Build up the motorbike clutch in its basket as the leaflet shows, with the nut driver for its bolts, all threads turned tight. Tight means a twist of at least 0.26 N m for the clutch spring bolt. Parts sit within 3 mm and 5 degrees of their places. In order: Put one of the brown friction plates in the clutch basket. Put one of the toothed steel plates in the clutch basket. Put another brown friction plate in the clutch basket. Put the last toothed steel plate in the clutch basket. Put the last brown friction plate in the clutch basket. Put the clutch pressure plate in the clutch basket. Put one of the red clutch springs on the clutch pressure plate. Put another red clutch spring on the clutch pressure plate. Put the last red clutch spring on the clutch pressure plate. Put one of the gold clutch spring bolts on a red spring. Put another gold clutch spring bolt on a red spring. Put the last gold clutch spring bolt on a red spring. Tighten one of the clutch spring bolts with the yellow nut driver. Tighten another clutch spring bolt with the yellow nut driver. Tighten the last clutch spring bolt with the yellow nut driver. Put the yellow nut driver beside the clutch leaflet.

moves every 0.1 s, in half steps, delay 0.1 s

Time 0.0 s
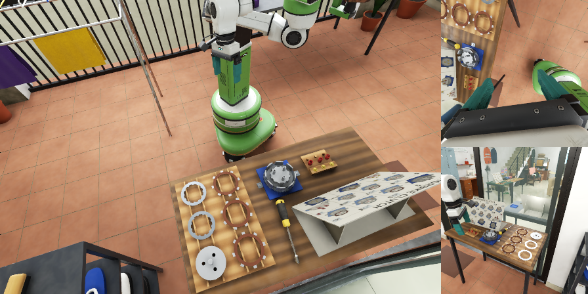C556 R498640425500598481429513569094e486618513

hold
R500496500
R500488500e500490500
R500478500e500478500
R500470500e500468500
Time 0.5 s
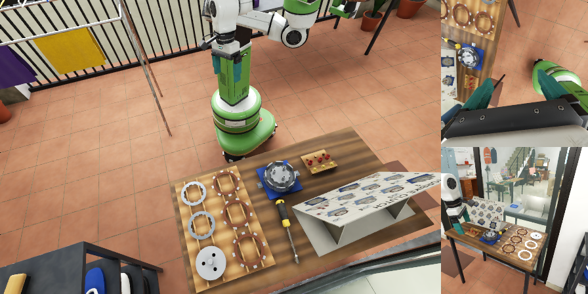C556 R498637425500598481429513569094e486615513

R500462500e500462500
R500452500e500456498
R500446500e500452498
R500448500e500452500
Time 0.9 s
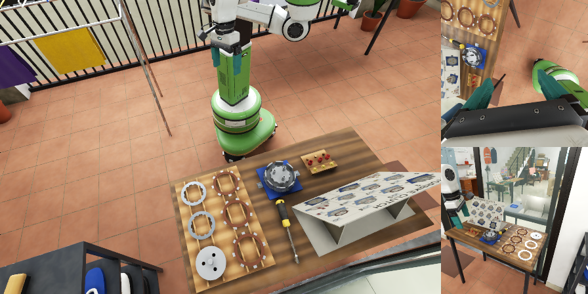C556 R498629425500598481429513569094e486609513

R500454500e500454500
R500458500e500456502
R500454502e500456500
R500456502e500458500
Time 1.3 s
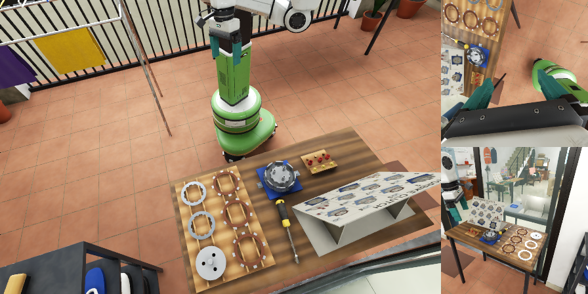C556 R498618425500598481429513569094e486596513

R500458500e500458500
R500456500e500456500
R500454500e500454500
R500454500e500454500
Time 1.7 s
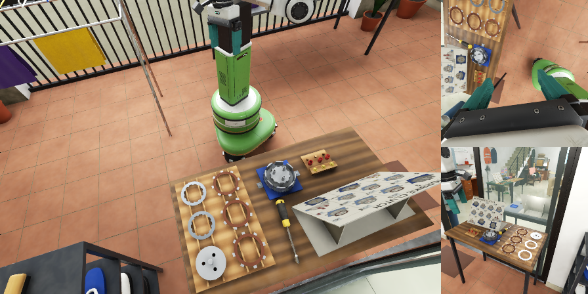C556 R498609425500598481429513569094e486590513

R500456500e500456500
R500456500e500458500
R500458500e500458500
R500458500e500456500
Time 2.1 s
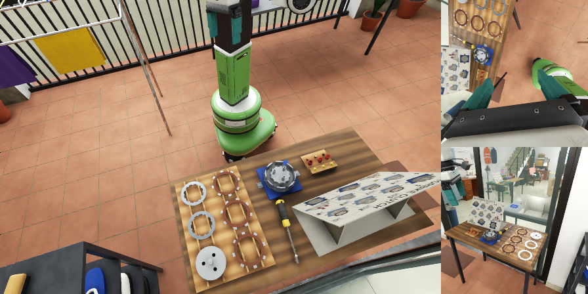C556 R498599425500598481429513569094e486578513

R500458500e500456500
R500456500e500458500
R500458500e500460500
R500460500e500460500
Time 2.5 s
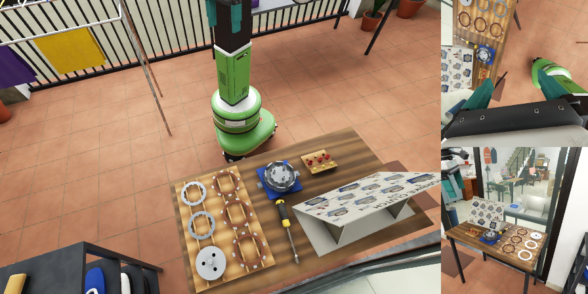C556 R498590425500598481429513569094e487569513

R500464500e500462502
R500472500e500466502
R500482500e500478502
hold
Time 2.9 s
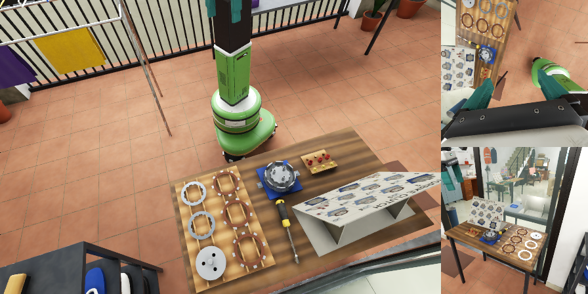C556 R498584425500598482429513569094e486562513

hold
hold
hold
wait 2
B501494494
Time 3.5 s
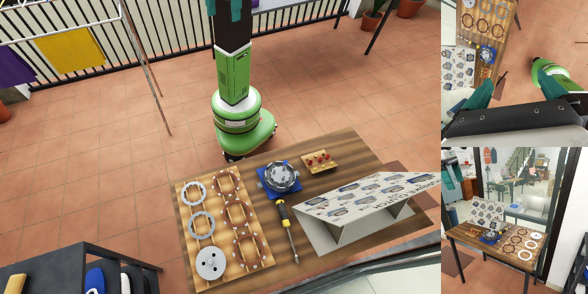C556 R498584425500598481429513569094e486562513

B502485482
B503475471
R500498500 B504466462
B504459453
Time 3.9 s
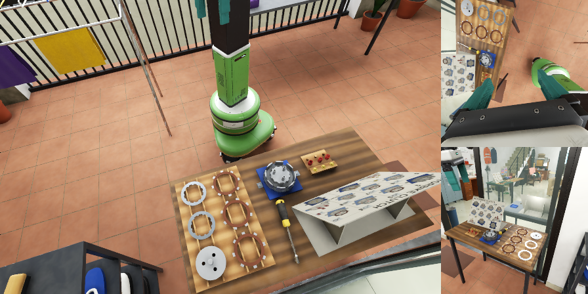C556 R484584421498598481434513574094e476562509

B505453446
B505450442
R500500500 B505449441
B505450443
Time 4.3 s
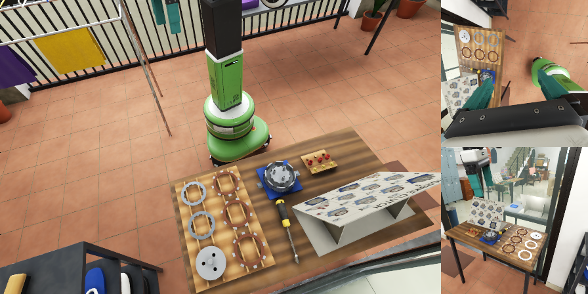C556 R447584414496598482447513584094e453562502

B505454447
B504460454
B503468463
B503478474
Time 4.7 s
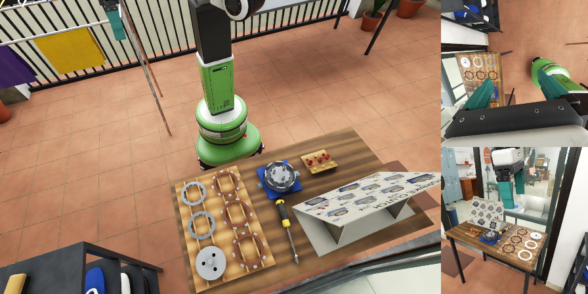C556 R416584414493598483459513590094e437562500

B502488487
hold
hold
hold
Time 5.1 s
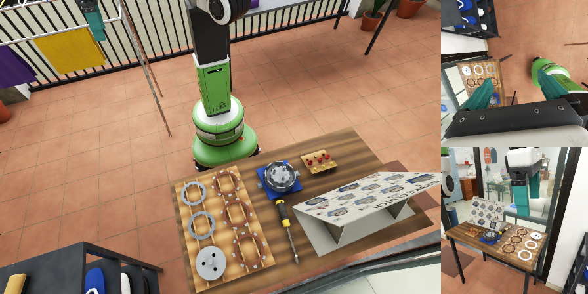C556 R405584415492598483464513592094e430562500

hold
hold
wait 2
R500498496
R498496492498500502500
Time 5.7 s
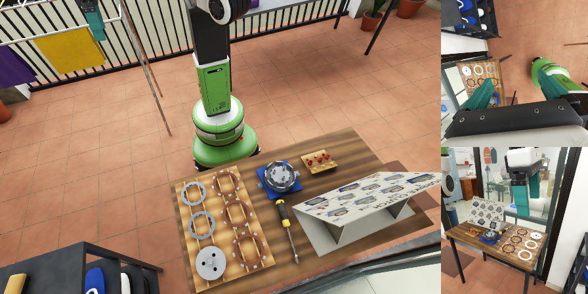C556 R405584415492598483464513592094e431562500

R497492486494500504500e492512494
R495490480492500506500e487518487
R493488474490502506500e485520485
R493484470488502507500e483522481
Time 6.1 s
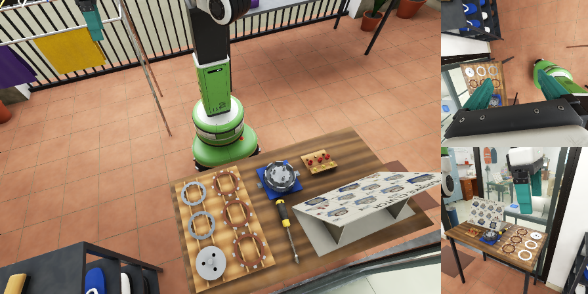C556 R404582412490597480463515592094e429564498

R491480466486502507500e479528477
R492476460484502509500e477528473
R492472456482504509500e475532469
R492470454478504509500e474540463
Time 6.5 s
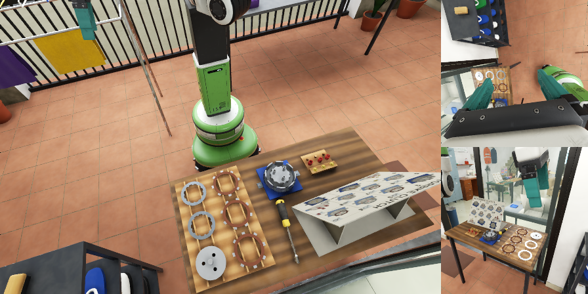C556 R402578403483593469464524590094e423571492

R492468450476506507500e474542461
R492464450472508507500e474544455
R492460448468508507500e474550451
R492458448466510505500e474558443
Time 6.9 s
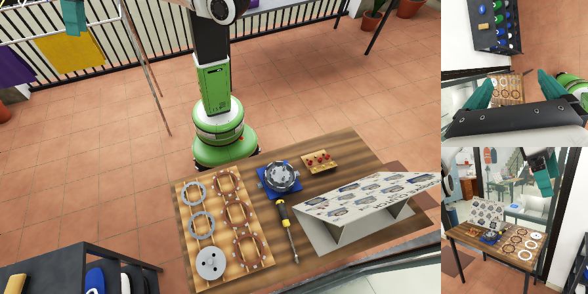C556 R401570393476585453467539586094e418580482

R492456450464512500500e477556437
R492454452462512498500e481558435
R490456456458514494500e485564429
R488460459456516490500e489570423
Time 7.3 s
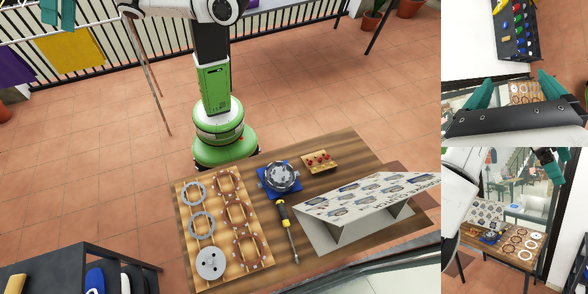C556 R399562383472572436472558577094e414589472

R483464465455518486500e495572420
R481468471455520482500e502570416
R477478477455522476500e510574414
R473490481455524472500e518576415
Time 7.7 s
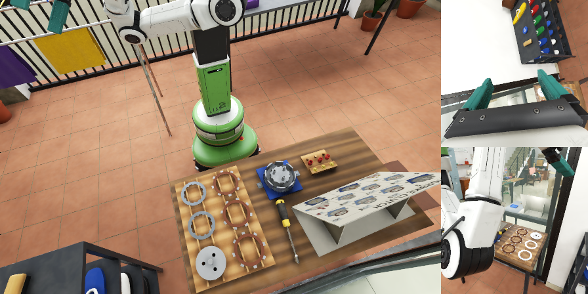C556 R395553375468548418491584553094e414608451

R467502487455526466500e528580413
R464516490456528462500e538580414
R462534494458530458500e548582416
R462552496462530452500e553578420
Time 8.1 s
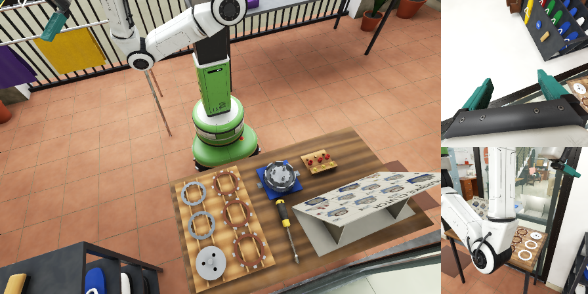C556 R388555373462530412523595522094e421625433

R466566495464528448500e561574425
R474578493466526447500e569572429
R484584489468522445500e573566435
R495584482470518443500e572558443
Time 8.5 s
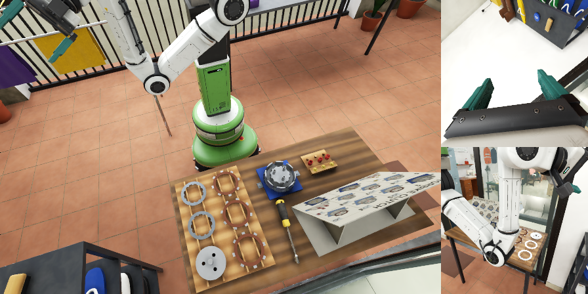C556 R382568372455523414555584494094e431637421

R505582474470514441500e572550449
R515578467468508441500e574544453
R526570459468502441500e572538459
R532566455468498441500e570532465
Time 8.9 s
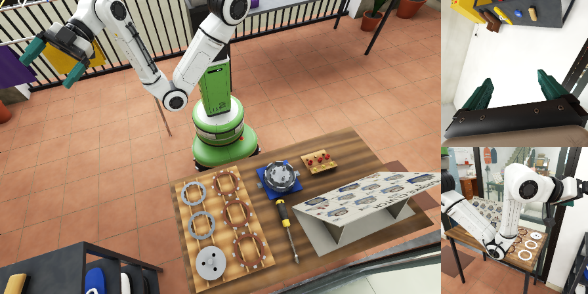C556 R383585367457522413582549472094e447648410

R538564456471496439500e569530469
R542564456473496437500e571528475
R544564458475496437500e571528483
R544566462477496437500e569528489
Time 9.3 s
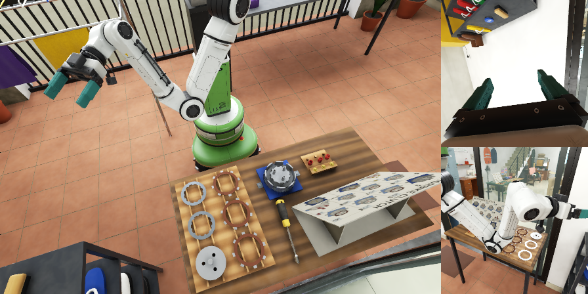C556 R392601356469519407595494468094e466656403

R545568468479498437500e568528497
R547568472483498437500e568526503
R547568478487498437500e564524509
R545568482489498439500e560522513
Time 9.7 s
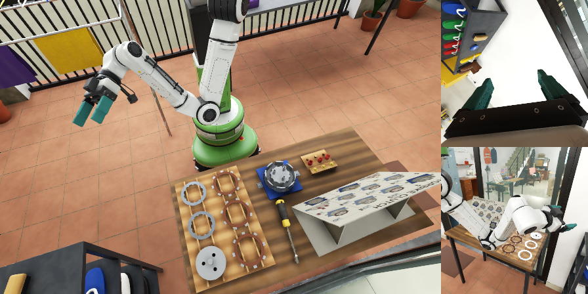C556 R402616349480517404581448474094e480662403

R543564484490500442500e555520514
R543558486492502442500e552516512
R543552486496502444500e548512510
R543548484500502446500e544508506
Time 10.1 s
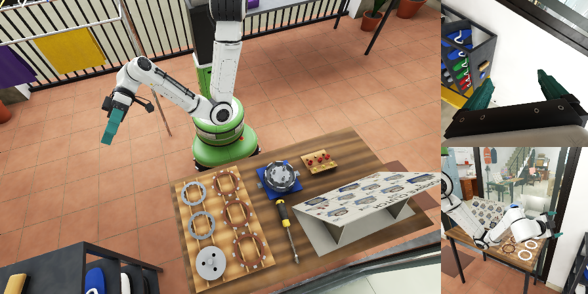C556 R411629346486517403551417478094e492665406

R543544484502504448500e542506500
R545542484504506450500e544502496
R547538482504506450500e544500494
R549538480506506450500e542496494
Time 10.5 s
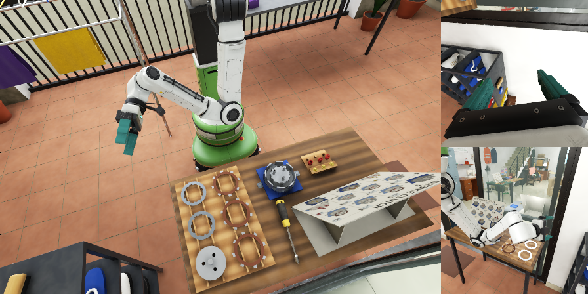C556 R420638343491523403515404476094e501666406

R549538482508506450500e542496494
R551538484508506452500e544496494
R555538486510506452500e544496496
R557538488510508454500e546496498
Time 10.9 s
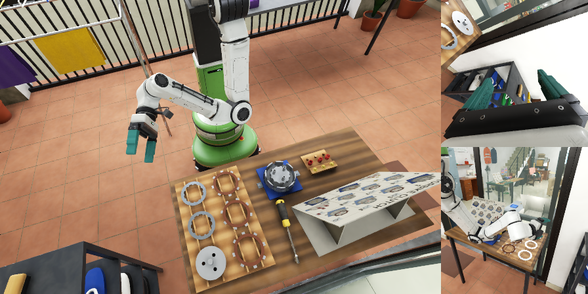C556 R431647339496530405479407471094e511665405

R556536492512508454500e546494502
R556536494512508454500e544494504
R556536496512508456500e544494506
R558538496512508458500e544494506
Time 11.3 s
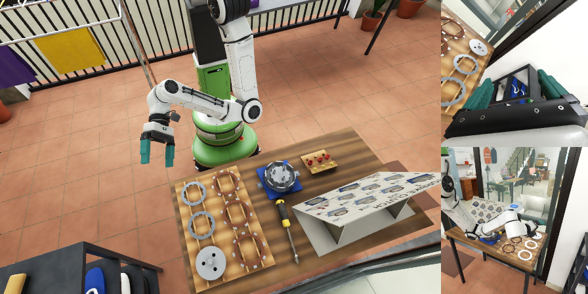C556 R443654337501538408448422467094e521664406

R558536498514508459500e544494508
R558536502514508461500e542494512
R556534506516508463500e539494514
R554532508515508467500e537494516
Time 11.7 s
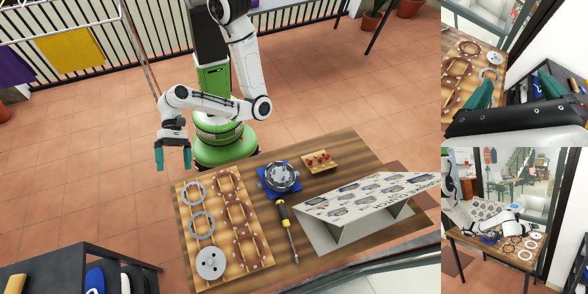C556 R455662337508545411425444465094e530662408

R552532508515508469500e535494516
R550530510515508471500e533494515
R546528512513508473500e529494517
R543526514513508475500e527496517
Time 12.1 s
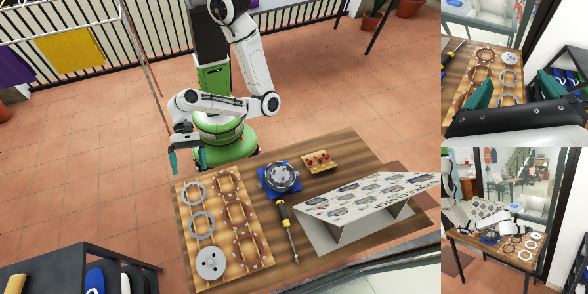C556 R466669339514552416413466465094e538661411

R539526514513506477500e523496517
R535524516513506479500e521496517
R533522513513506483500e519496515
R529518513511504484500e517498515
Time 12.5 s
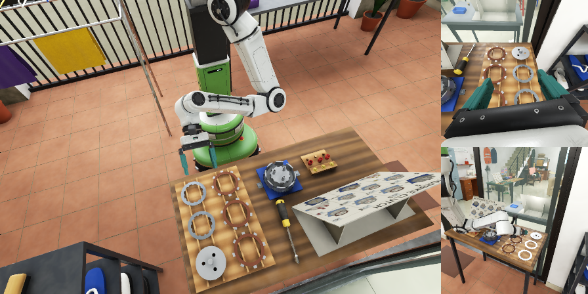C556 R474674342518557420407485468094e543660415

R525516513511504486500e513498513
R522514511508504488500e512496510
R518512509506504490500e510498510
R514508509506502492500e506498508
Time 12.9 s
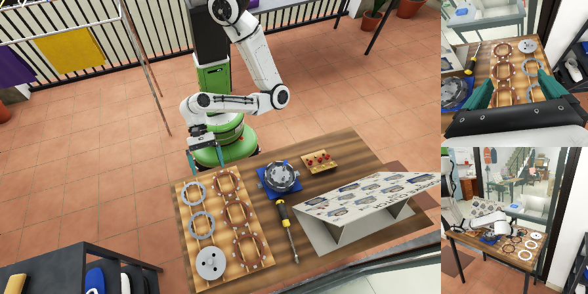C556 R479678345522560423405496470094e546659417

R510504506e504500504
R506502502502500496500e504500502
hold
R500500500
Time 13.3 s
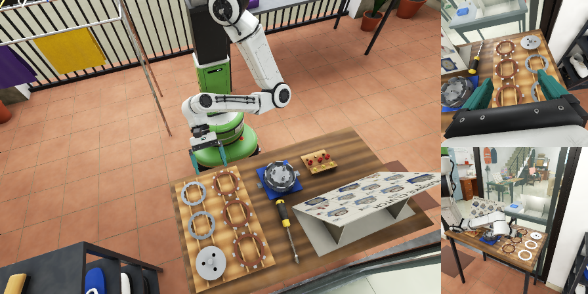C556 R481679346523561425404500471094e546659418

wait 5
R498498500
hold
hold
R500500500
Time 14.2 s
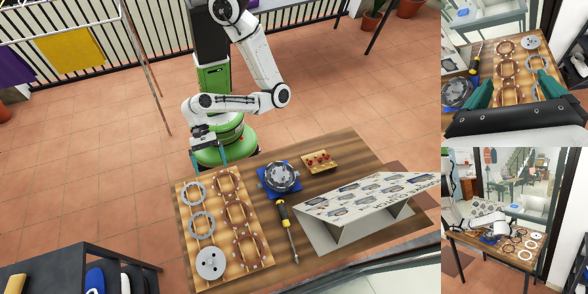C556 R481679346523561425404500471094e546659418

hold
R500500500500500500460
R500516502500500500460
R500540502500500500460
R500568500e510498510
R500588500e505500512
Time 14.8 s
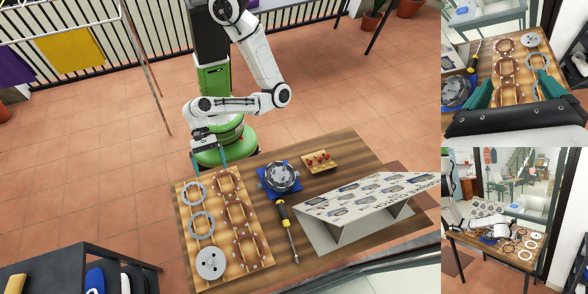C556 R481687346523561424404500471089e547659419

R498592500502502502460e504502510
R500582502502502502460e500504508
R500560502500500500460
R500538502500500500463
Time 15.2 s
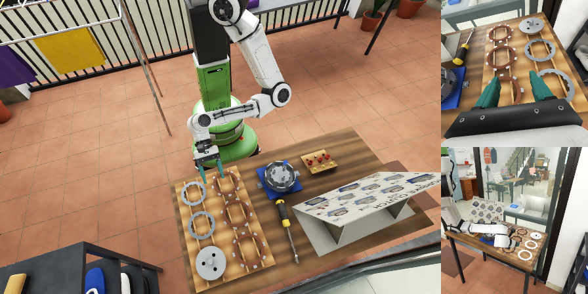C556 R481704346523561425404500471053e546660420

R500518500
R500506500
hold
hold
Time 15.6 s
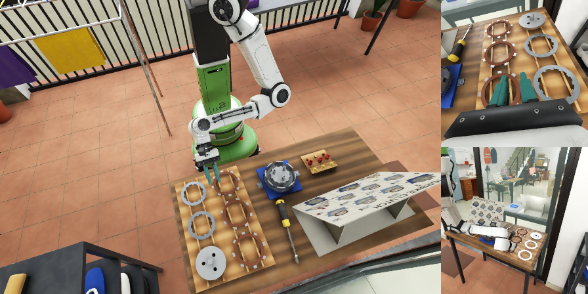C556 R481707346523562425404500471025e546660420

hold
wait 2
R496520496
R494540494
R494548494
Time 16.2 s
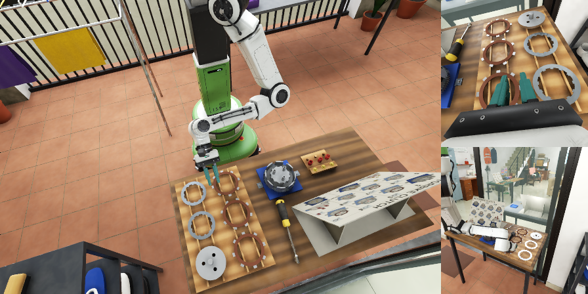C556 R480709345523562425404500471025e546660420

R496540498e486508505
R496526500
R498512500
R494504498
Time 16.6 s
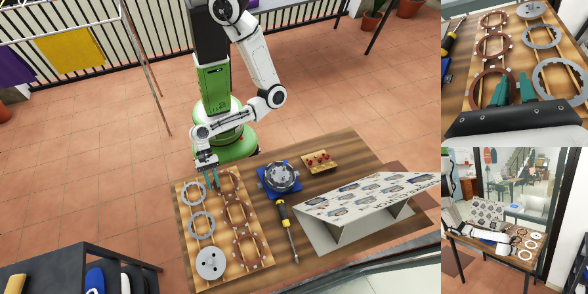C556 R479717345523562425404500471025e543662421

R492502498
R494502498
R498502500
hold
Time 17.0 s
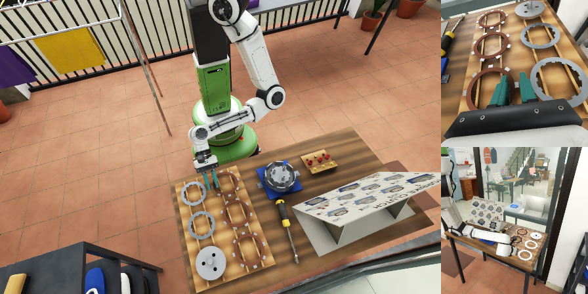C556 R478717344523562425404500471025e542662421

hold
hold
R500500500
R500500500500500500496
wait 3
R500500500500500500496
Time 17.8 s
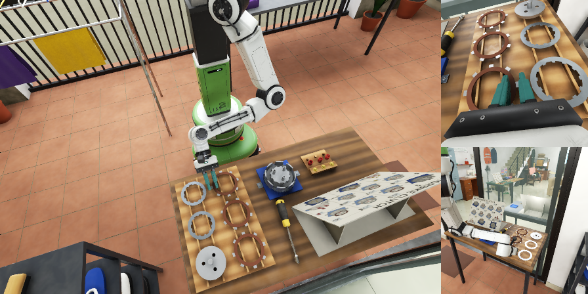C556 R478717344523562425404500471021e542662421

hold
R500500500500500500496
hold
R500490500500500500496
R500474500
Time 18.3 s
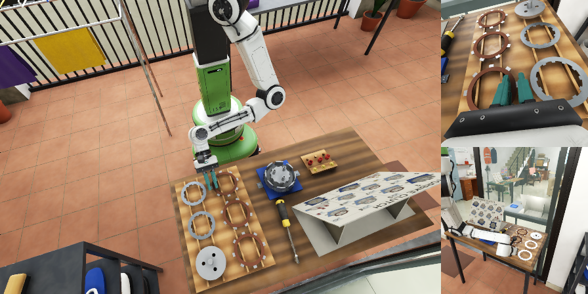C556 R478717344523562425404500471019e542662420

R508456500500496500500
R520440499500492500500e514494505
R546442496500484500500e520494511
R576456495500474500500e525492515
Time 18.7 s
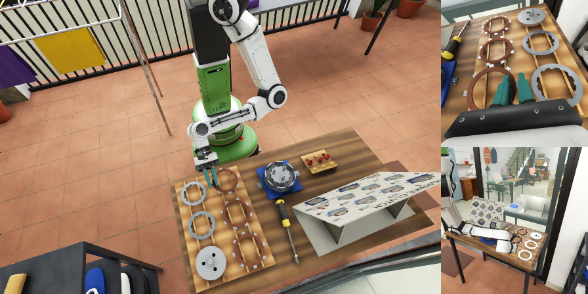C556 R481707344525562426405499467019e545661421

R596470494498468498500e527490519
R602474494500466498500e525490523
R604478496500464500500e521492523
R602482496500464500500e519494521
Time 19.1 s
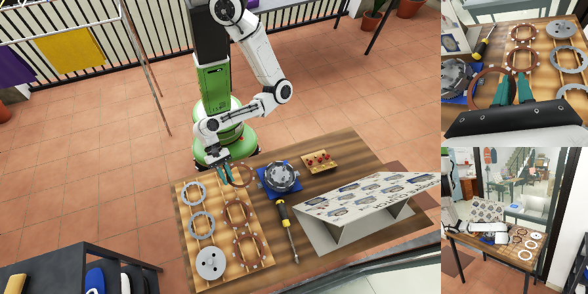C556 R501701343542562433415500447019e551659426

R602488496500464498500e515496521
R604492496500464498500e511498520
R602496496500464500500e509498518
R600498496500466500500e505498516
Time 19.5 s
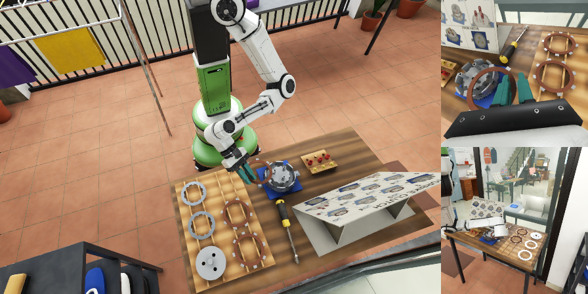C556 R523699342558562447432500426019e553658430

R590500498500470500500e503500512
R572502499500476500500e502500508
R552502500500482500500e500502504
R534500499500488500500
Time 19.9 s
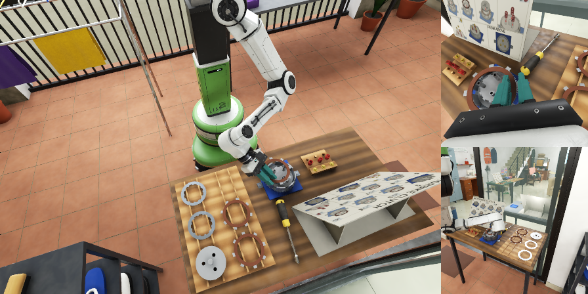C556 R541699342567562459449500414019e554658432

R518500499500494500500
R508498500
hold
hold
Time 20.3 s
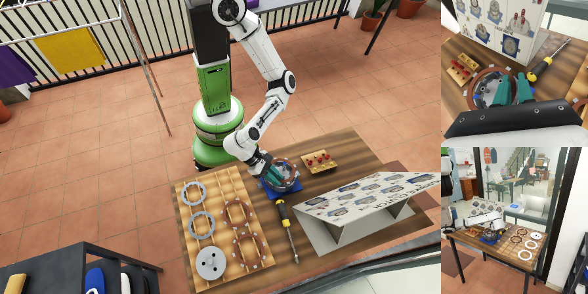C556 R545699342569562462452500412019e554658432

hold
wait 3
R500516500
R500530500
R500534500
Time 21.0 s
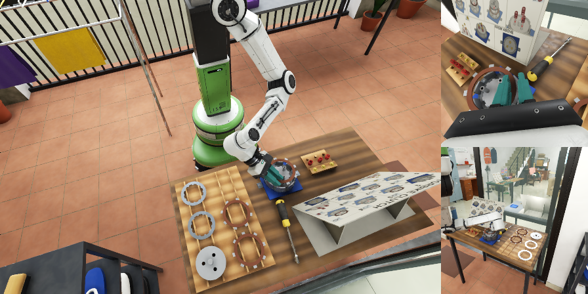C556 R545702342569562462452500412019e554658432

R498530500500502498500
R498524500
R500516500500500500500
hold
